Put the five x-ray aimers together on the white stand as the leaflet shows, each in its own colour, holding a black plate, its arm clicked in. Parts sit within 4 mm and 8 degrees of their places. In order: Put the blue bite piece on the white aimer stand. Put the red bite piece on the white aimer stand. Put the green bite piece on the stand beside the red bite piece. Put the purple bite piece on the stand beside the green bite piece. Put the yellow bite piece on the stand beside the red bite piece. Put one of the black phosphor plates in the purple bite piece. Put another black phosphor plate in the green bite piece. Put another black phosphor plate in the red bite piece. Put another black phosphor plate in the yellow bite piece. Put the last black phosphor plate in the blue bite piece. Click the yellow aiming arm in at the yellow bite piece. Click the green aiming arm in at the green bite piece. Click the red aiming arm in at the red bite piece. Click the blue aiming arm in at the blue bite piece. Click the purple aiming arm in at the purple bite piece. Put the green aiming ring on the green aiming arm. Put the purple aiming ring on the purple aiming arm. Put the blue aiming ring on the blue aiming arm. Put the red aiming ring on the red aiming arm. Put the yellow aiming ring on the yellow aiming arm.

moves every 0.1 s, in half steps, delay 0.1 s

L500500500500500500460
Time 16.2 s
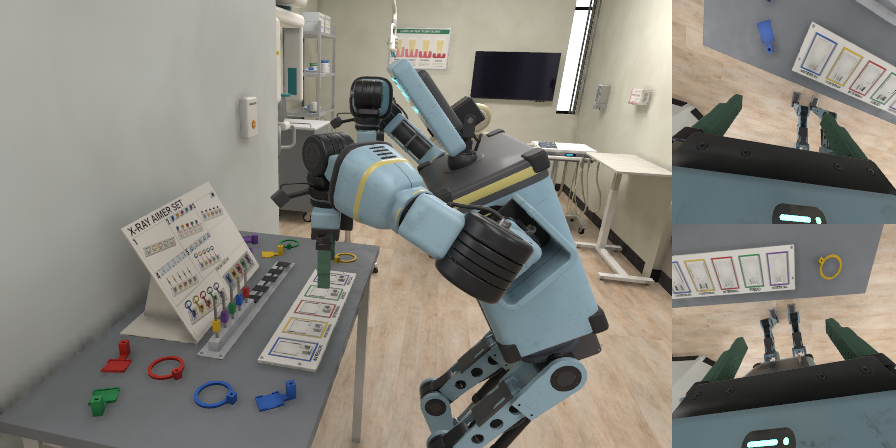C520 R520573548500600499507501600110e536537620 L497592437500600500506500600110e549559386

L497510497500498500460
L490524491500492500460
L478548483500484500460
L466572475500474500460
L461590469500468500469
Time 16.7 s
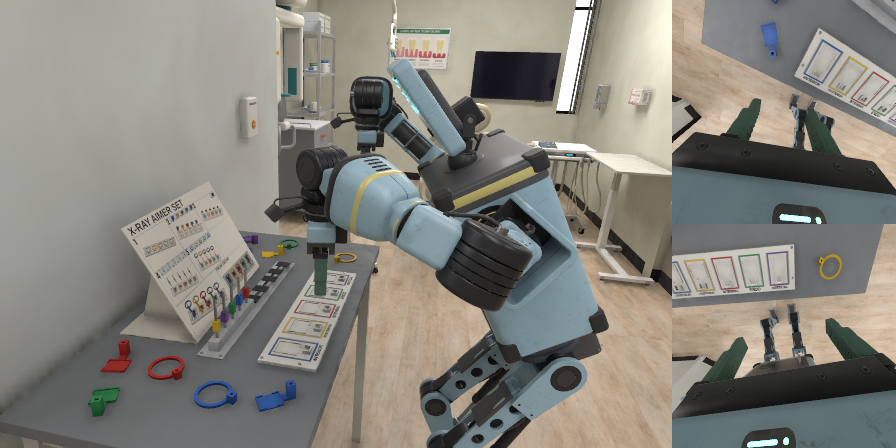C520 R520573548500600499507501600110e536537620 L494600435500600500497500600056e549562385

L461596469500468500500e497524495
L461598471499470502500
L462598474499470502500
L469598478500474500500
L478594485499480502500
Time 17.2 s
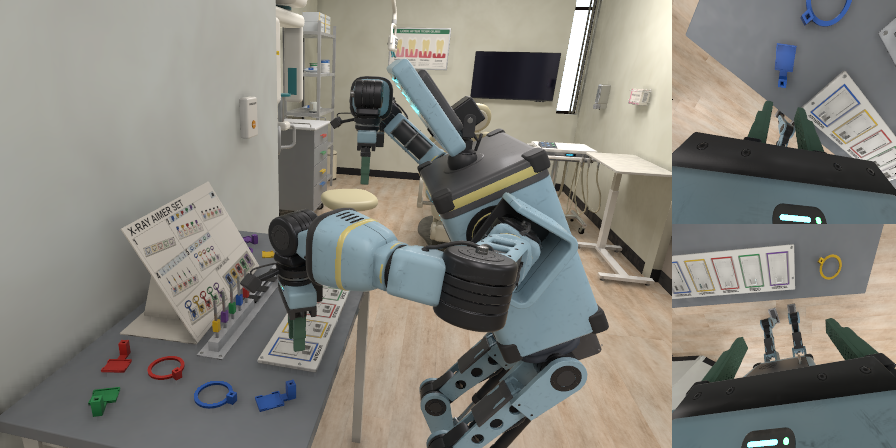C520 R520573548500600499507501600110e536537620 L482629426500600500466500594032e546571384

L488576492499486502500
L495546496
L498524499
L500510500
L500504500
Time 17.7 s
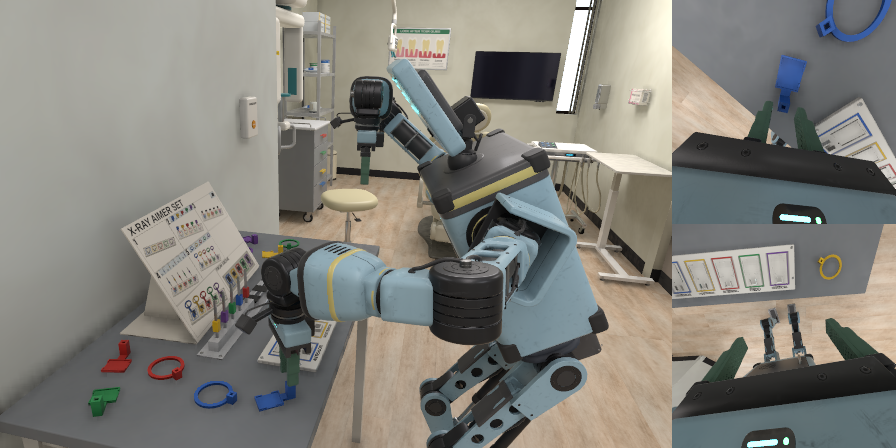C520 R520573548500600499507501600110e536537620 L481641425500600500460500592032e545575384

hold
hold
L499498502
L493488508500498500500e494490505
L485478516e484484512
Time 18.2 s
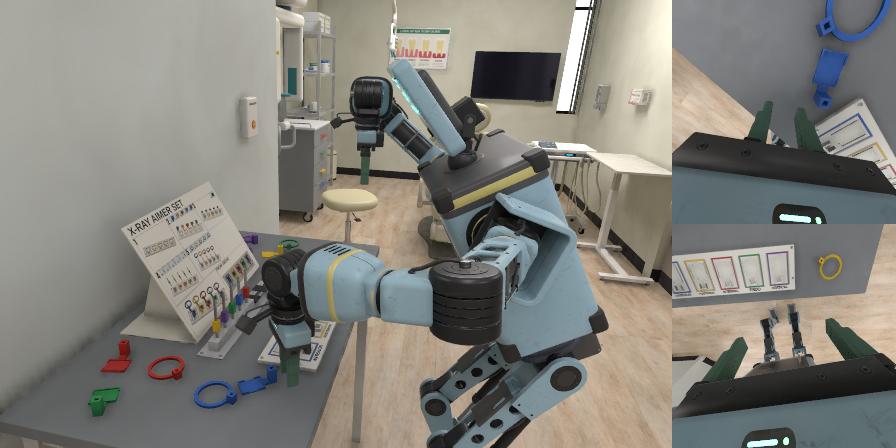C520 R520573548500600499507501600110e536537620 L481641425500600500460500592032e545575384

L472474531500496500500e470480522
L462480543502496501500e456482533
L465500539502496501500
L474518530500496500500
L486526517
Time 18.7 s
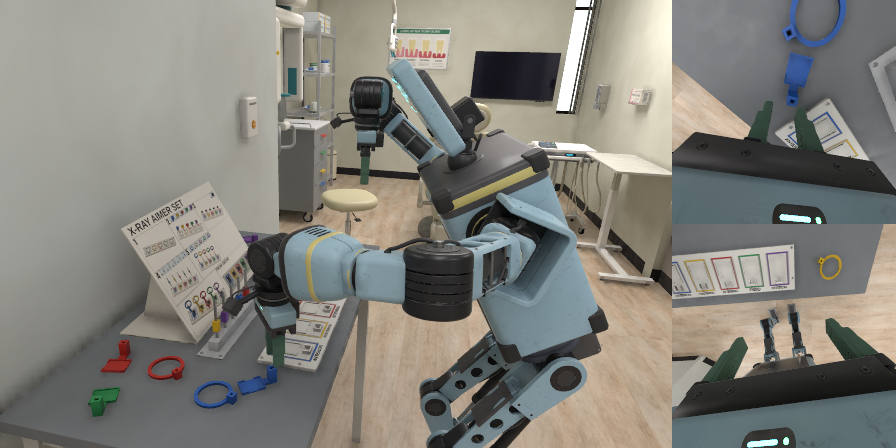C520 R519573548500600499507501600110e536537620 L472638434500600500456500590032e536571391

L496518505
L500512500
hold
L500502500
hold
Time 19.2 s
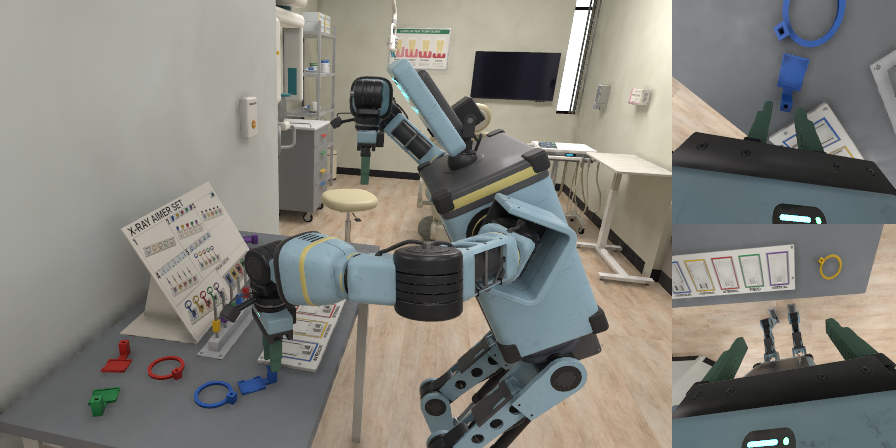C520 R520573548500600499507501600110e536537620 L471641435500600500456500590032e533572393

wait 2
L497512501502498501500
L497524503
L497528503
L499524502
L500518500
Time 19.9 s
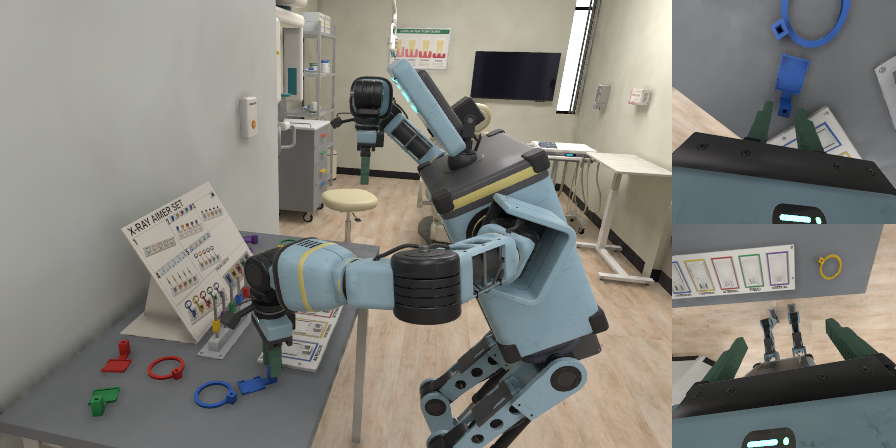C520 R519573548500600499507501600110e536537620 L471646435499600501455499589032e532574393

L500512500
hold
hold
L500500500500500500468
hold
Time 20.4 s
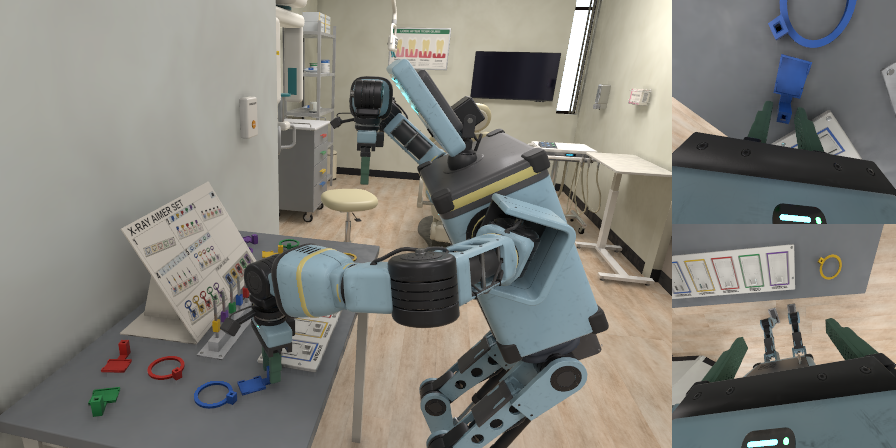C520 R520573548500600499507501600110e536537620 L471648436499600501455499589032e532575393

hold
hold
hold
hold
L500488500
L503476505500504500500
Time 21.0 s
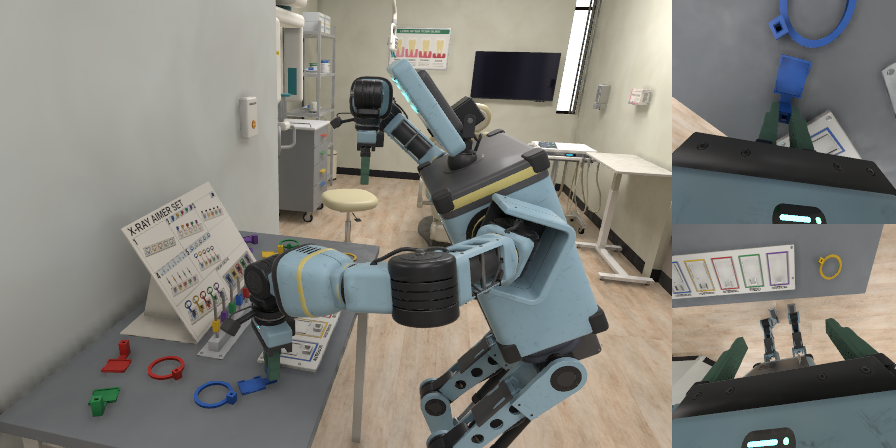C520 R520573548500600499507501600110e536537620 L471648435499600501455499589015e532575393

L516470524500518500500
L532470545498536499500e498480506
L542472561498560499500e493480510
L549476572500576500500e490488512
L549488572501566498500e488490513
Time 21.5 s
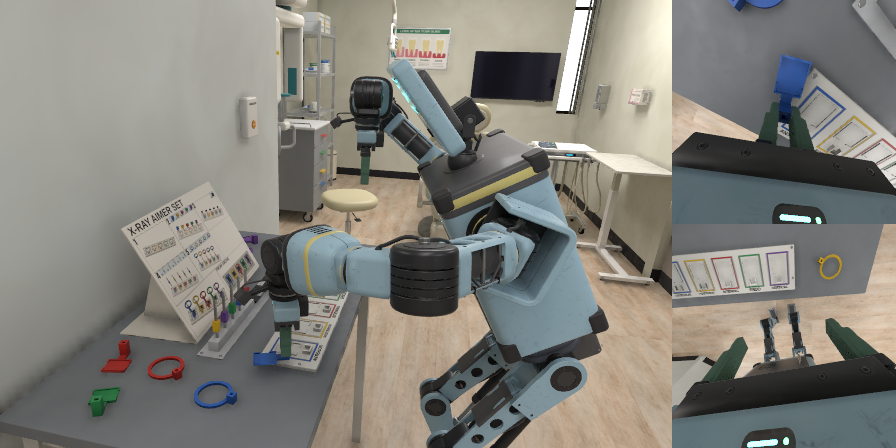C520 R520573548500600499507501600110e536537620 L478640447499600500489500599015e532571394

L543502565501546498500e482494517
L527510542503526499500e488498511
L511512518502512501500e494504505
L503510505
L502506501
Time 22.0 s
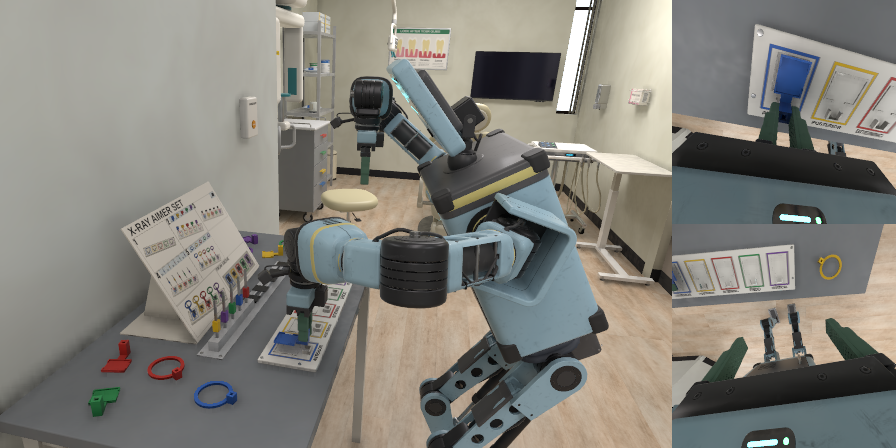C520 R520573548500600499507501600110e536537620 L486641458500600501521499598015e529570397

hold
hold
hold
L501504498498500499500
L501508496
L503508497
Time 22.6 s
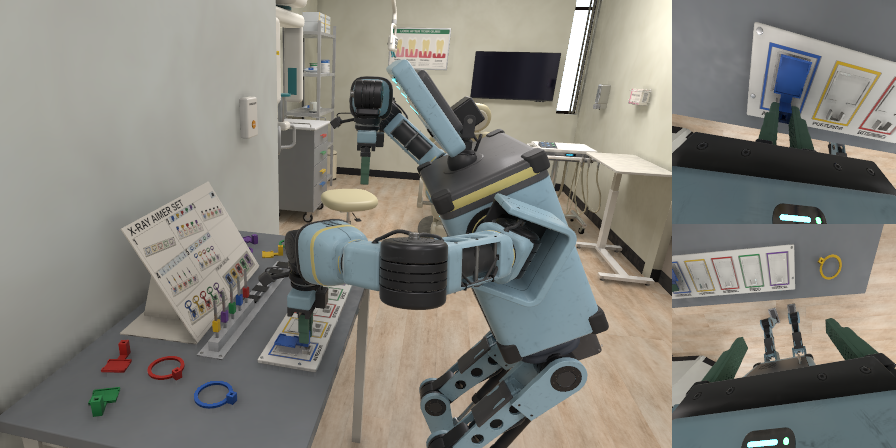C520 R520573548500600499507501600110e536537620 L486642458500600500521500598015e529571397

L503506499
L500508500
L500510500
L500510500
L500510500
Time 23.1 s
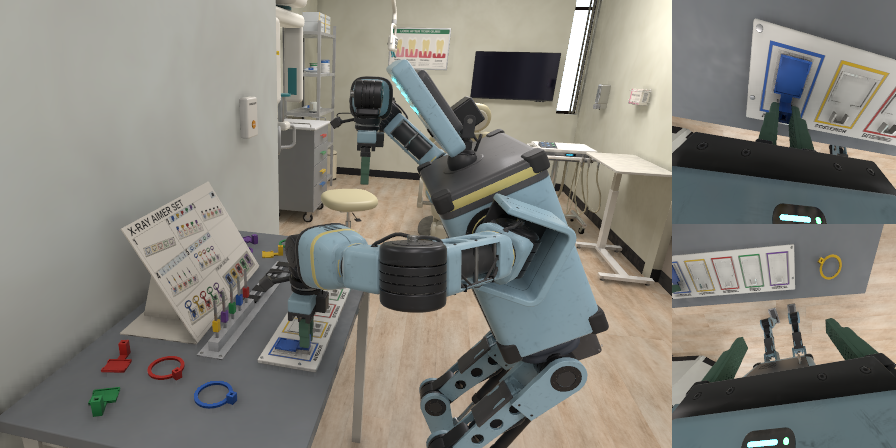C520 R520573548500600499507501600110e536537620 L486645458500600500521500598015e529572397

L500508500
hold
hold
L500502500500500500517
hold
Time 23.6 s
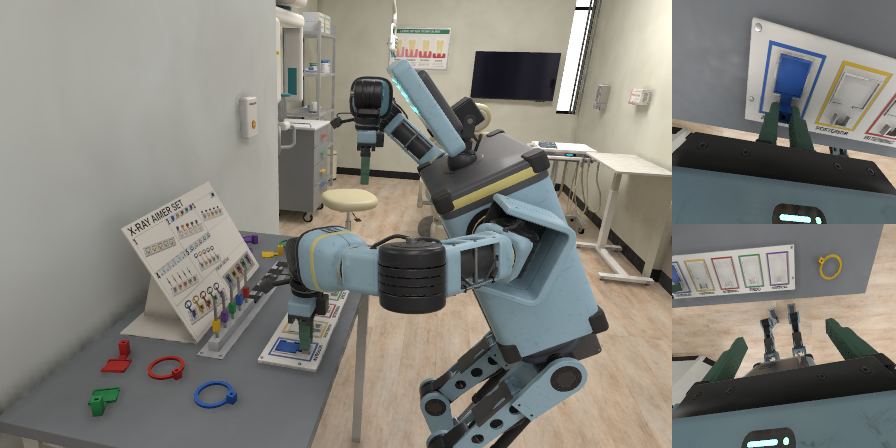C520 R520573548500600499507501600110e536537620 L486646458500600500521500598025e528572397

hold
hold
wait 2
R499506518 L500480500
R498514541 L500458500
R499524571 L499428504
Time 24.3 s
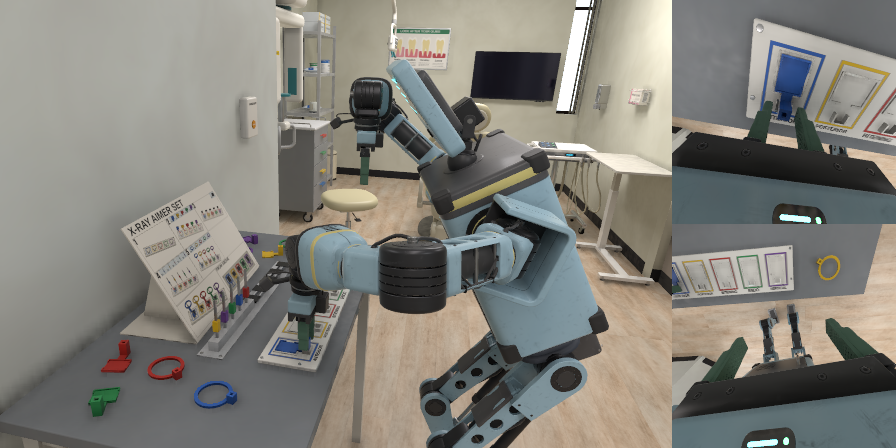C520 R519574550500600499507501600110e537538621 L486643458500600500521500598032e529572397

R498534596 L501404504e510458503
R497540606 L501394503e515452500
R496544608 L501400498e511460504
R497548604 L501426496
R496552601e561556567 L499454497
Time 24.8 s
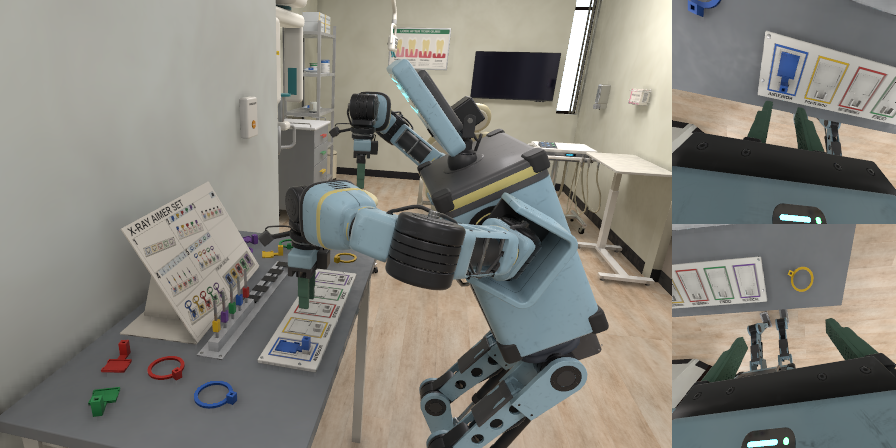C520 R519585577500600499507501600110e547551642 L486618458499600500521500598032e532562397

R496554601e565556560 L498480499
R496554599e567558554 L500494500
R496558599e566556543
R497558597e568554538
R497558591500498500500e563546528
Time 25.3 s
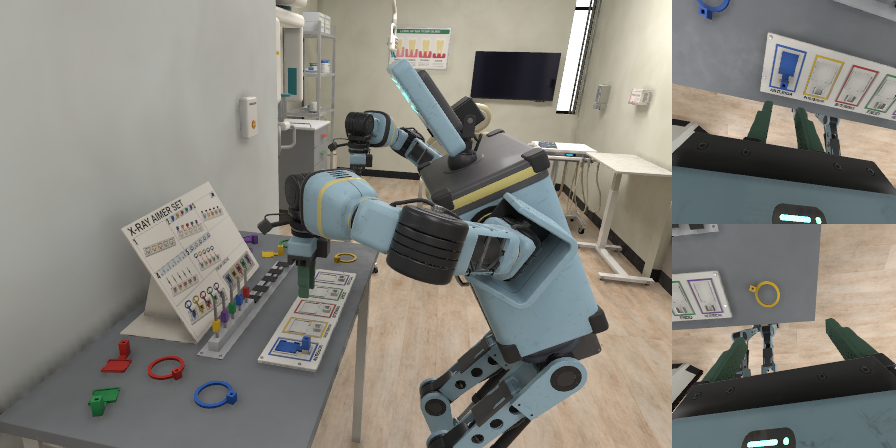C520 R518601605500600499507501600110e565567658 L486613458500600500521500598032e533560397

R496554580
R496542560
R499526537
R499512516
hold
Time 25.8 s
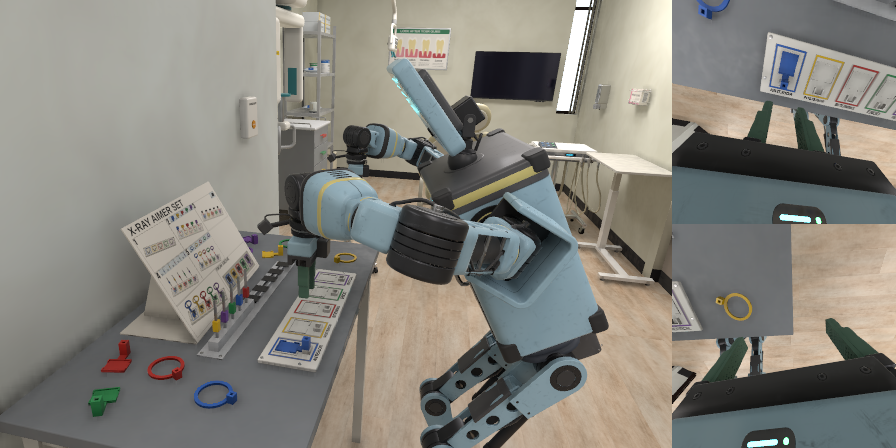C520 R517612622500600499506501600110e578577664 L486613458500600500521500598032e533560397

hold
hold
B501503495
B503509486
B505515475
B506520466
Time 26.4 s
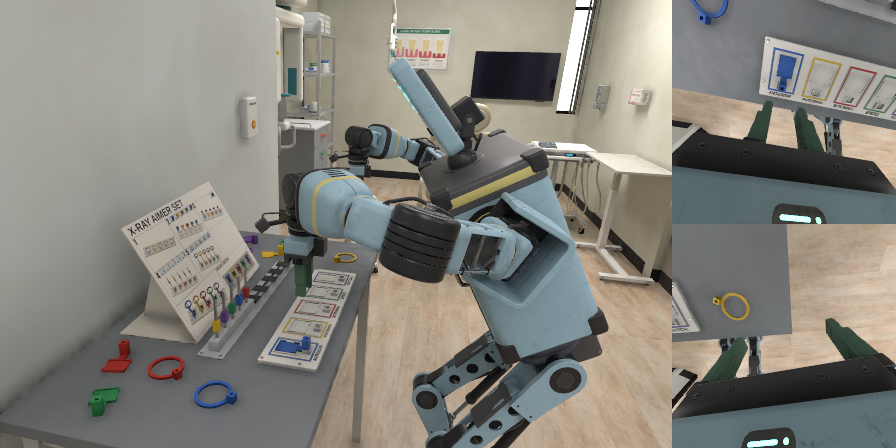C520 R520612622500600499509501600110e580577663 L484613459500600500524500597032e530560397

B508525458
B509529452
B511532447
B512533444
B512534443
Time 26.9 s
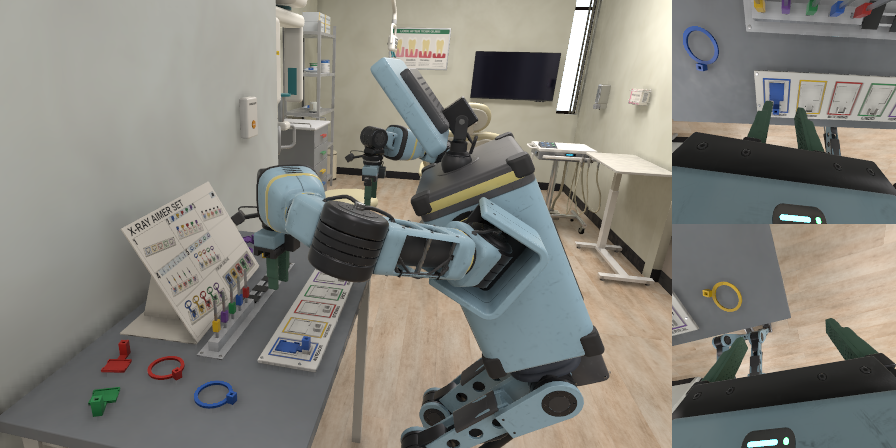C520 R533612621500600499527501596110e599577651 L469613467500600500541500591032e505560398

B511534443
B511532446
B510529450
B509526456
B507522464
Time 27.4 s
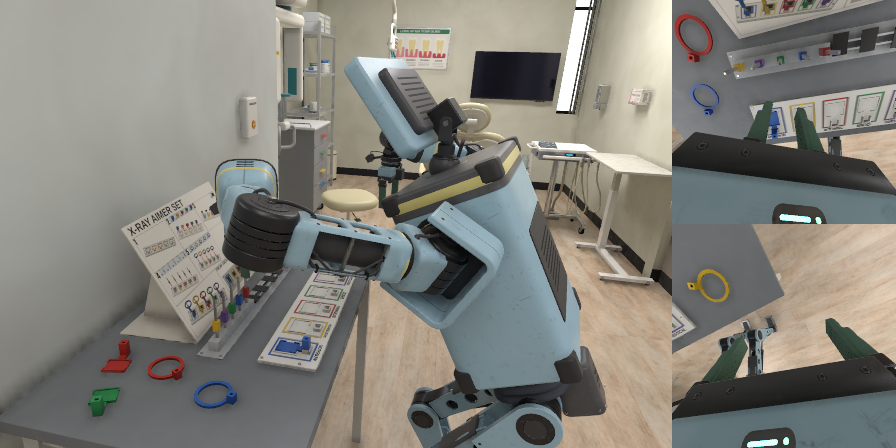C520 R547612617500600499546501589110e619577633 L453613480500600500559500581032e473560405

B505516473
B503510482
B502505492
hold
hold
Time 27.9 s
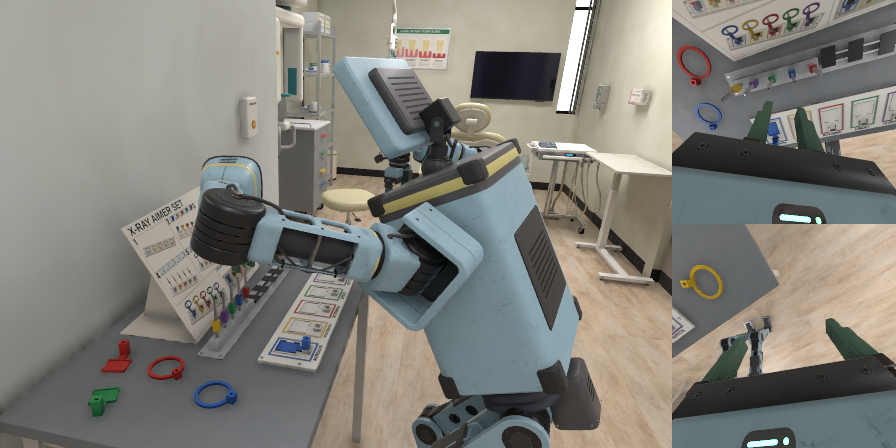C520 R552612615500600499553501585110e626577624 L448613485500600500564500576032e460560410

hold
hold
R500500500
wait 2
L481504492502492501500
L460512481503480499500
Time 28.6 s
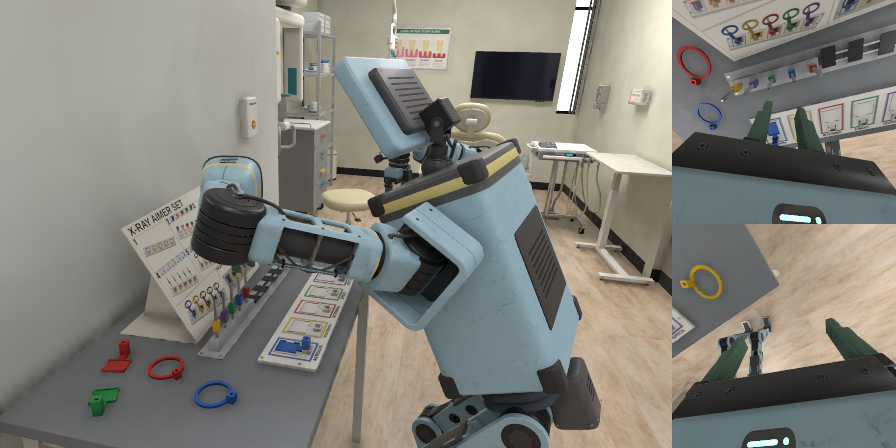C520 R552612615500600499552501585110e626577624 L448613485500600500564500577032e460560410

L432520464507462498500
L412526448509444499500
L408528432509430497500e515526452
L413528423512424495500e520524448
L419528416512422495500e522526448
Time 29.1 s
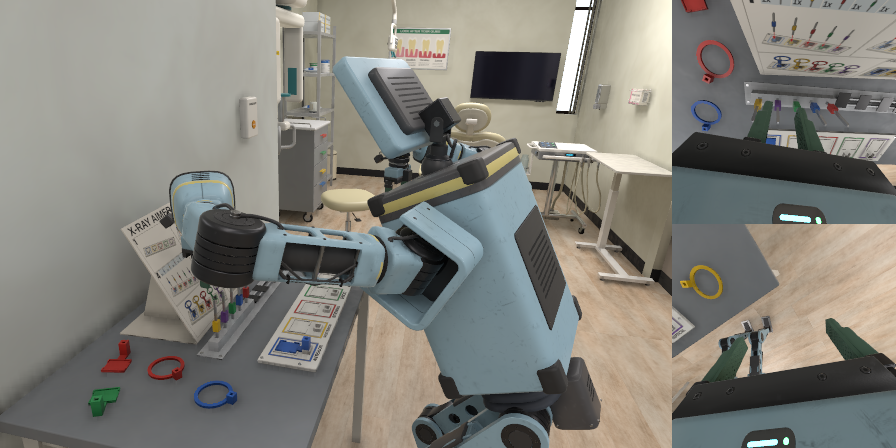C520 R552612615500600499552501585110e626577624 L429619473501600507527493596032e462566401

L424532414511418493500
L425534416512414489500
L429534426515412486500
L432534441514412483500
L434534463512412481500e492510512
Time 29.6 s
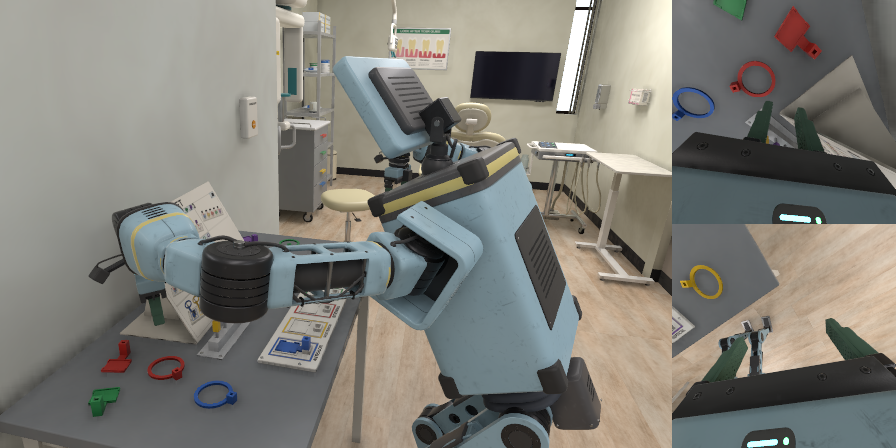C520 R552612615500600499552501585110e626577624 L408628450500598520448483584032e466573390

L437536493513412479500e480504531
L442536518513416479500e474504544
L451532537511424478500
L463526545510436480500
L479520535506460487500
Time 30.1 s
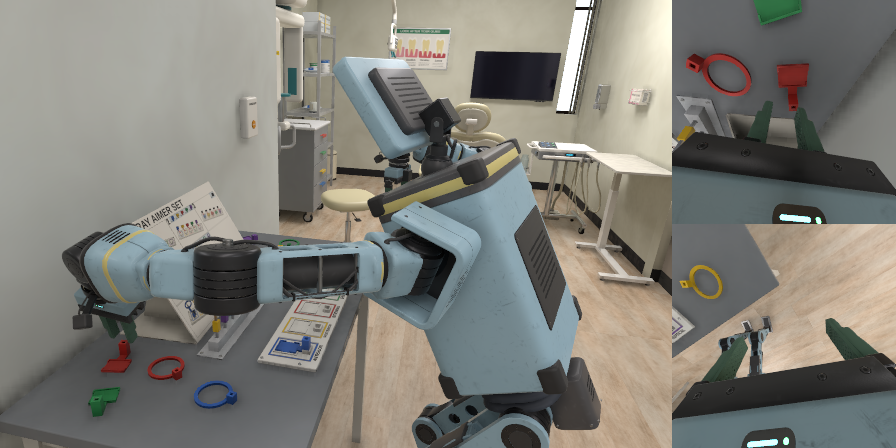C520 R552612615500600499552501585110e626577624 L392637449500595531402494518032e461576400

L493516515502482494500
L499510504
hold
hold
hold
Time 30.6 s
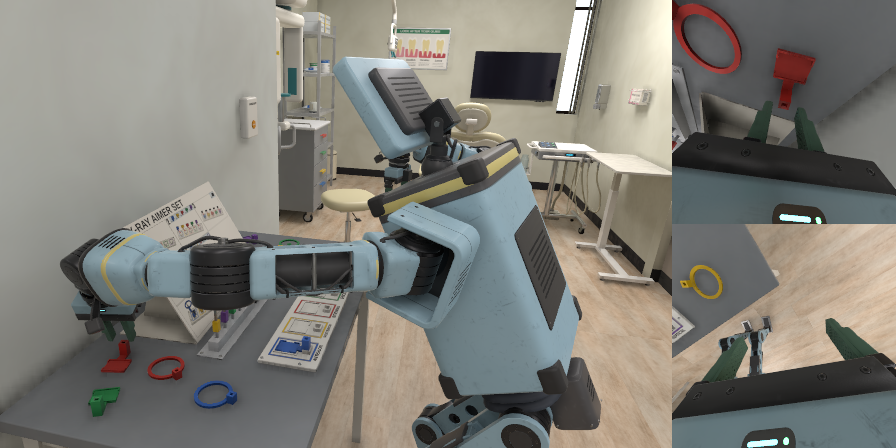C520 R552612615500600499552501585110e626577624 L389641453499594534400500498032e458578404

L501514503502500501500
L501526504
L501528504
L499524502
L500520500
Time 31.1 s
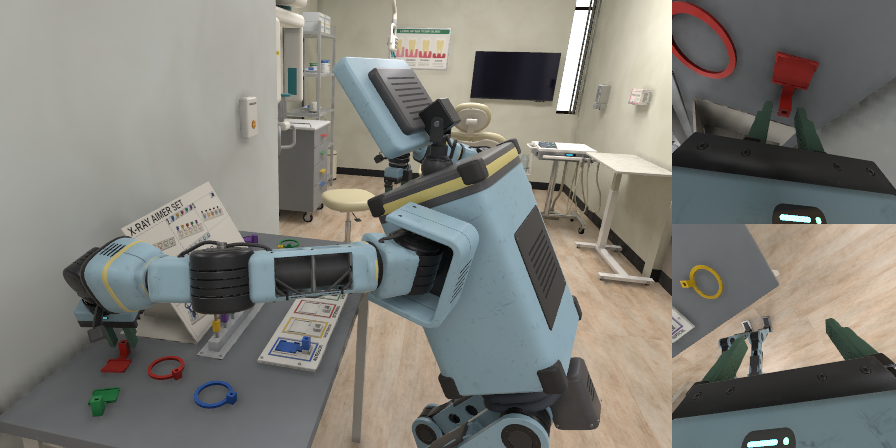C520 R552612615500600499552501585110e626577624 L389646454499594534400499498032e458579405

L500512500
hold
hold
L500500500500500500468
hold
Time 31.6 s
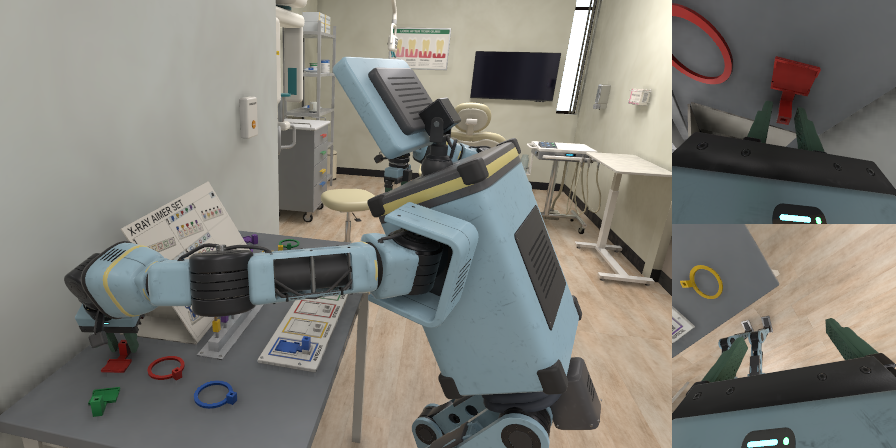C520 R552612615500600499552501585110e626577624 L389648454499594534400499498032e458581405

hold
hold
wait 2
L503488499500502500500
L510476495500508500500
L536474480500520500500
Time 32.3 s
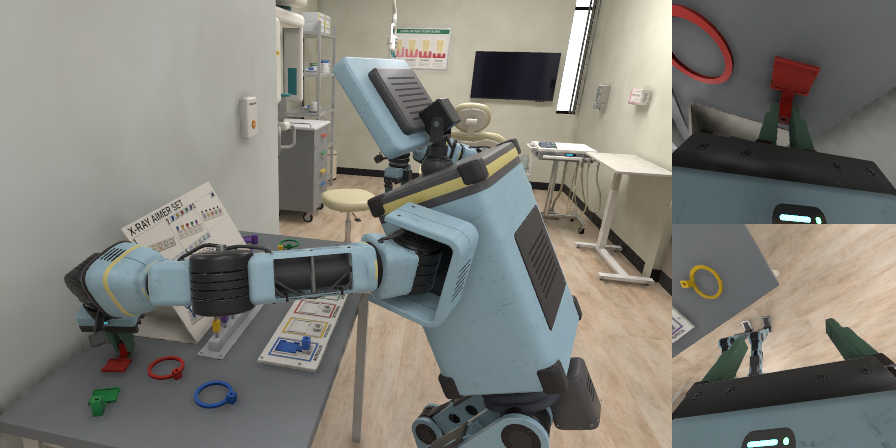C520 R552612615500600499552501585110e626577624 L389647454499594534400499499015e458580405

L569476465500532500500
L597476459500538500500
L615474466500542500500e553496416
L624474480498546499500
L625476495499546497500
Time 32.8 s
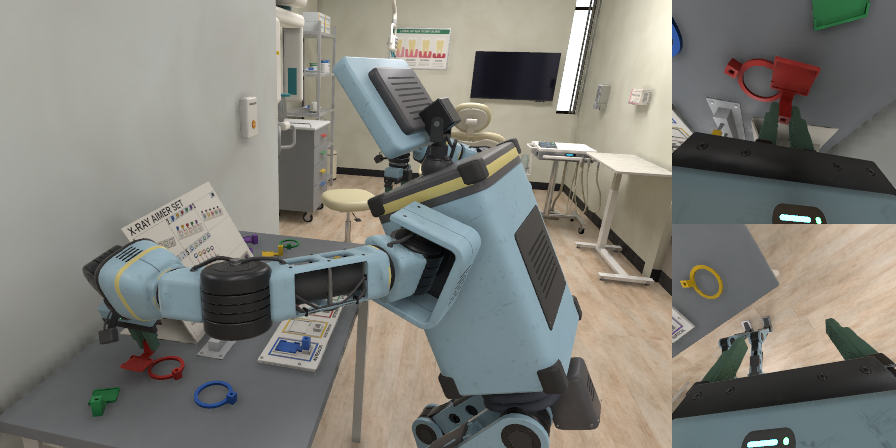C520 R552612615500600499552501585110e626576624 L410641446508594533404498528015e468579387

L624480513499548497500
L621480529499548497500
L616480544499548497500
L612482558501548498500
Re501500498 L607486569501546498500e475482526
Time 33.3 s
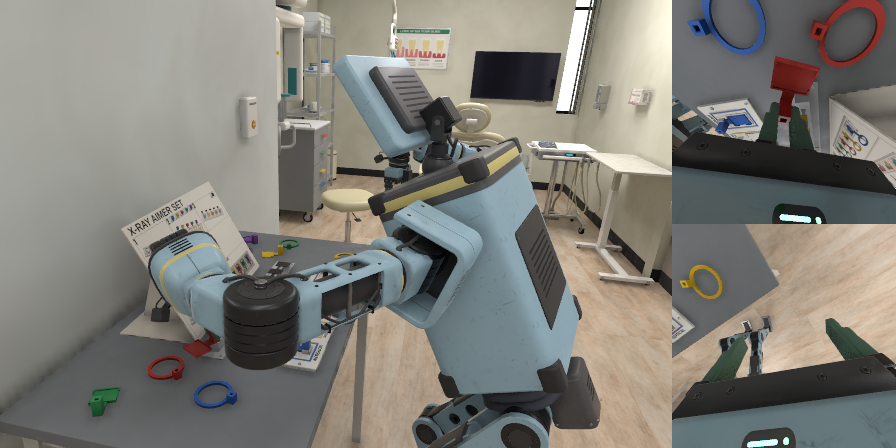C520 R552612615500600499552501585110e626576624 L443635452521594525426499567015e477580377

L600488575499546497500e463470545
L594488581499546497500
L590490587501544498500
L587494590501544498500
L584500593501544498500e445462617
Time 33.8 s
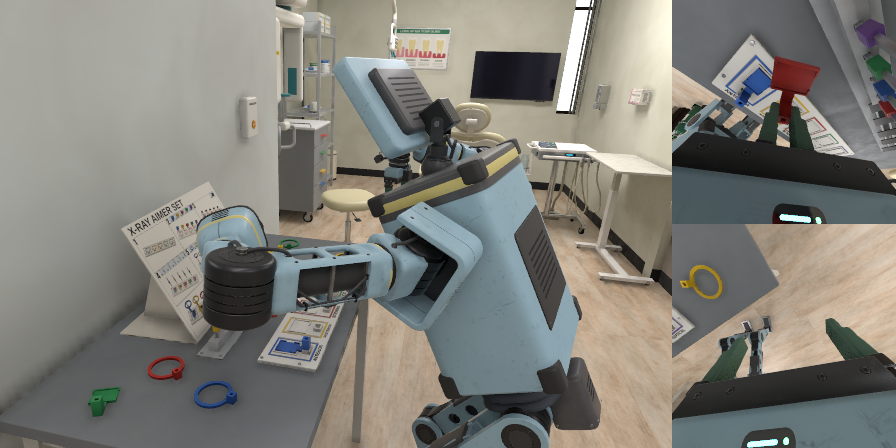C520 R552612615500600499552501585110e626577624 L469631473530594513461500592015e466573391

L582504592501546498500
L581510590501548498500
L576528580501548496500
L564542564503546497500e482510618
L539544537503534499500
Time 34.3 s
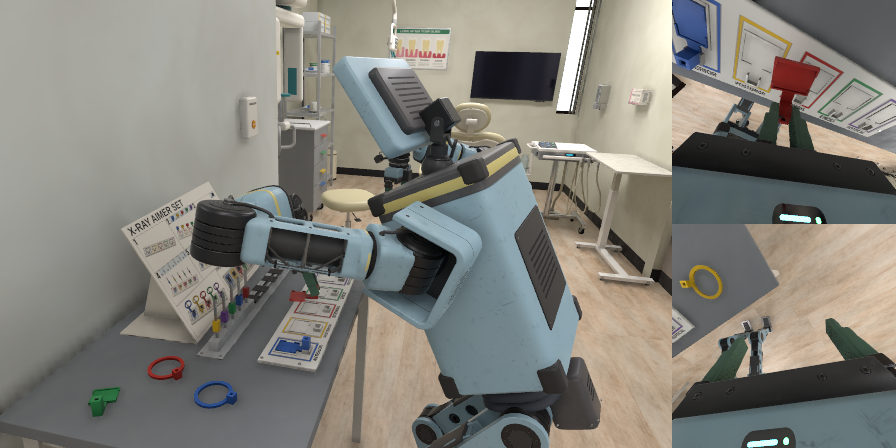C520 R552612615500600499552501585110e626577624 L491634497534594498504501600015e454568425

L514536515502516501500
L503522503500506500500
L500510500
L500504500500500500500
hold
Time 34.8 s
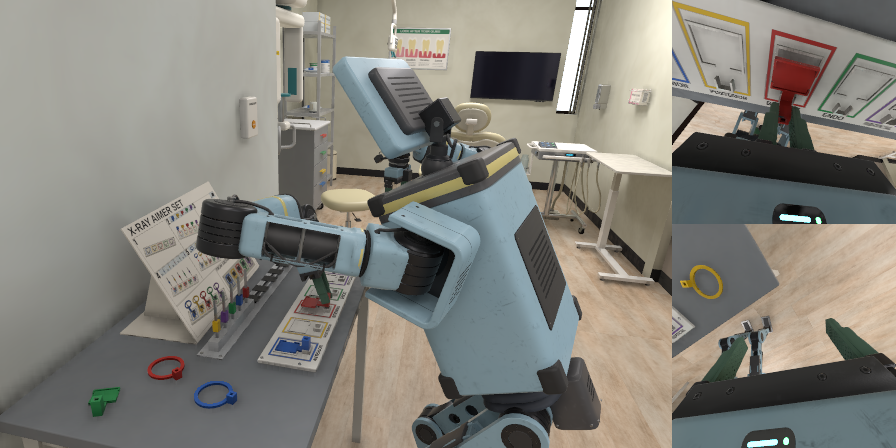C520 R552612615500600499552501585110e626577624 L496642502533594492521500598015e453571437

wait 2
L499502502
L499504504
L499504504
L499506502
L500508500
